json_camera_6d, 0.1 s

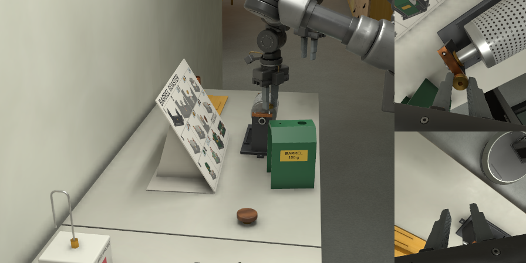R 405 -276 2002, 3 93 38, 61 28 -74, 31. L 229 -85 1737, 2 92 38, 83 -23 51, 22. Base. Camera 754, -3 -93 -38
{"right": {"position": [0.405, -0.276, 2.002], "rotation": [0.793, -0.250, 0.556, 0.609, 0.283, -0.741], "gripper": 0.031}, "left": {"position": [0.229, -0.085, 1.737], "rotation": [-0.557, -0.308, 0.771, 0.830, -0.229, 0.509], "gripper": 0.022}, "base": [0.000, 0.000, 0.000]}

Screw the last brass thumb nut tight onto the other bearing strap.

{"right": {"position": [0.405, -0.276, 2.002], "rotation": [0.792, -0.249, 0.557, 0.609, 0.283, -0.741], "gripper": 0.031}, "left": {"position": [0.229, -0.083, 1.738], "rotation": [-0.557, -0.307, 0.772, 0.830, -0.228, 0.509], "gripper": 0.017}, "base": [0.000, 0.000, 0.000]}
